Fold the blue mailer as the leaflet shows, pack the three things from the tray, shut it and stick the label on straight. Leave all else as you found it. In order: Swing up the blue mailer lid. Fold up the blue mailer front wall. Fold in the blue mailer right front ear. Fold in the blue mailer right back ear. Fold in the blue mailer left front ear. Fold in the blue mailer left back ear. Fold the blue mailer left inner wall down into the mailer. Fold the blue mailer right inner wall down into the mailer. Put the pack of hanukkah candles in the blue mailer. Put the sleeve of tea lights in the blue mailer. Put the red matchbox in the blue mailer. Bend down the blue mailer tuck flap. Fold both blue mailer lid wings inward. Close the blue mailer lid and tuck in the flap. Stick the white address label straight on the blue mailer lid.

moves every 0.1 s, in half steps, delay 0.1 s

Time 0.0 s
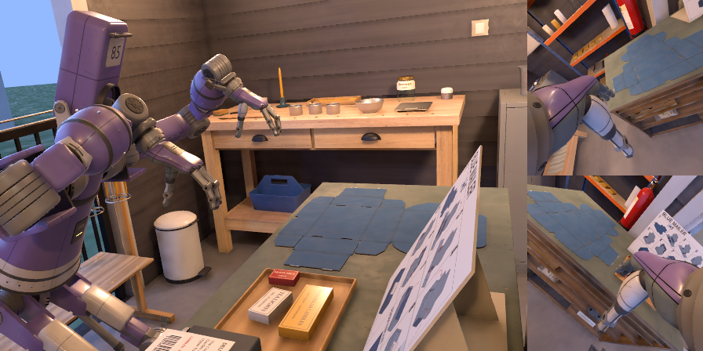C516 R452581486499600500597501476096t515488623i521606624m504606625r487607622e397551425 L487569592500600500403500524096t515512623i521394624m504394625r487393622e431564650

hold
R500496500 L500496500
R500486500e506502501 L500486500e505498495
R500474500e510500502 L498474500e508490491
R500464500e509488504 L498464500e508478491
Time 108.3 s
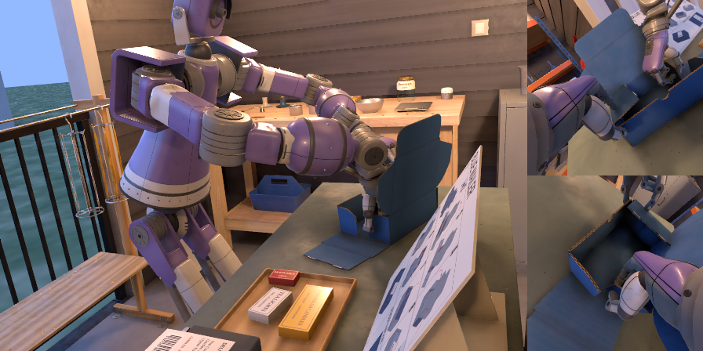C516 R552615496483597482564524573000t520533607i520548602m506545562r490543556e477545468 L572598541519594470449535578028t515484624i514427625m506457572r490459564e542544646

L504522493529514528500
L507524495524514533500i501502500
L510524500517512536500t500498500
L512520500513510535500
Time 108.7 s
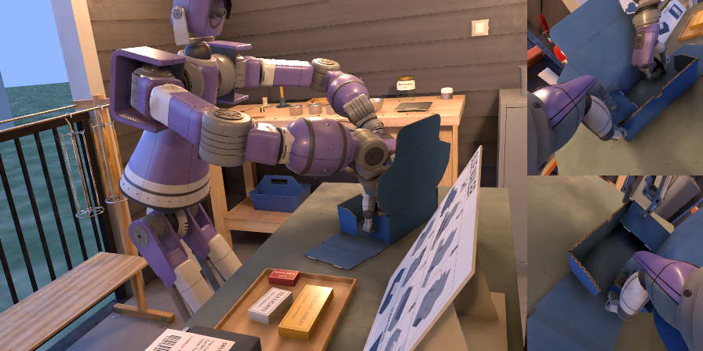C516 R552615495483597483564524573000t520533607i521548602m506545562r490543556e477545468 L572600540499599485453513587028t515484624i515426625m506457572r490459565e547534637

L512520502509508528500
L508522502507504518500e504502478
L505524503504502509500e503504486
L504524503
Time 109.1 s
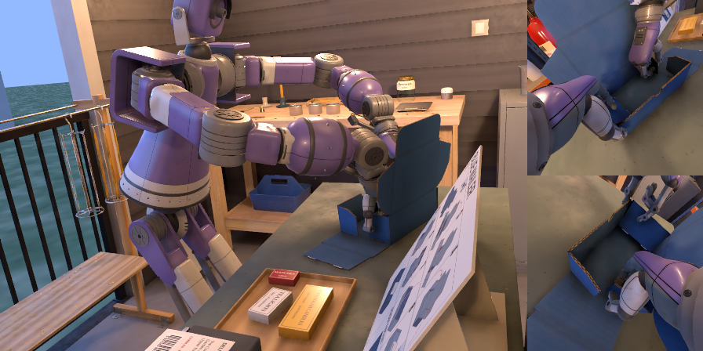C516 R552615495483597483564524573000t520533607i521548602m506545562r490543556e477545468 L572603540482598490456501590028t516485625i516427625m506457572r490459565e548533633

L502526500
L502524500
L502526502
hold
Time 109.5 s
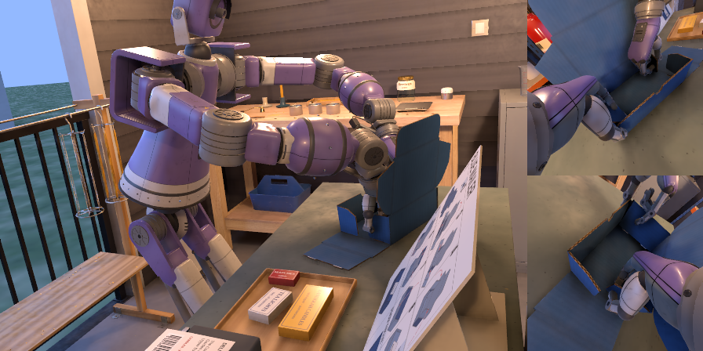C516 R552615495483597482564524573000t520533607i521548602m506545562r490543556e477545468 L572605539482598489456502590028t515486625i516429625m506457571r490459565e548534633

hold
L501524506506514501500
L500522508507530495500
L500522508505538493500
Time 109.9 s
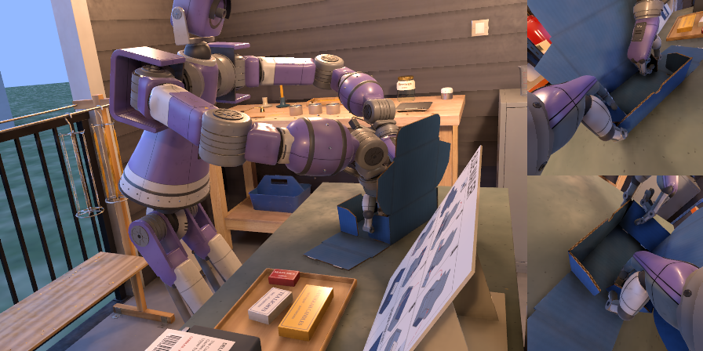C516 R552615495483597483564524573000t520533607i521548602m506545562r490543556e477545468 L572605539484598491462502593028t516486625i516428625m506457570r490459565e548535632

L500522510505538493500
L500520510504538491500
L500520510504538491500
L500520508504538493500
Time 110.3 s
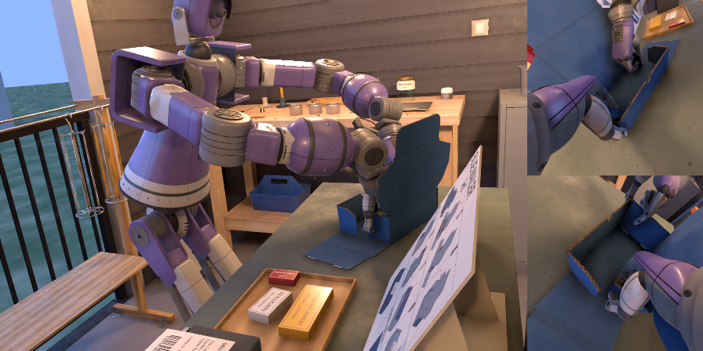C516 R552615495483597483564524573000t520533607i521548602m506545562r490543556e477545468 L573605541491599496488503599027t515484625i515426625m506457570r490459565e548538631

L503520507502538492500
L503520507500540490500t500501500i500497500m500500504r500501501e499514484
L505518505500538490500t500506500i500490500
L505518503500532492500t500511500i500483499m500500505
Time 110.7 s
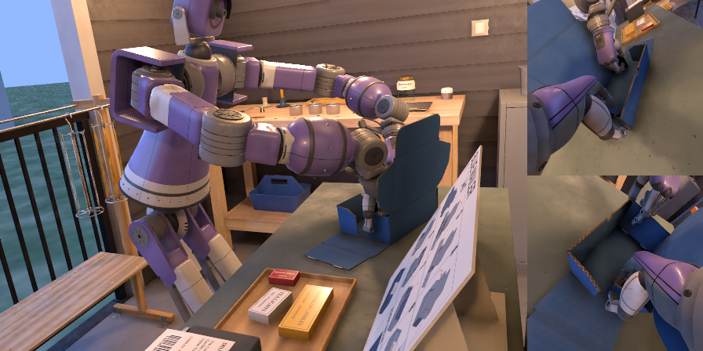C516 R552615495483597483564524573000t520533607i521548602m506545562r490543556e477545468 L574606541498600496516504599028t515484625i515424626m507457570r490460566e548541628

L504518503500516498500i500485499
Li500490499m499499506
Li500499500
R504502499500500500500 L504502499500500500500i500504501m499499507
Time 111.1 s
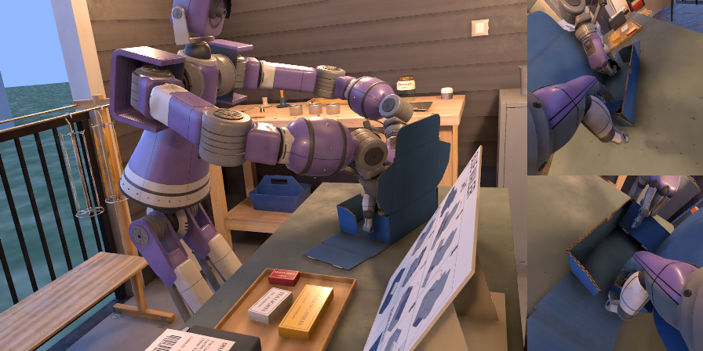C516 R552615495483597483564524573000t520533607i521548602m506545562r490543556e477545468 L574606541501600495526504596047t515494625i515407625m506458569r490460566e548541628

Li500506501m500498507
Lm500498508
Li500505500m500497507
hold
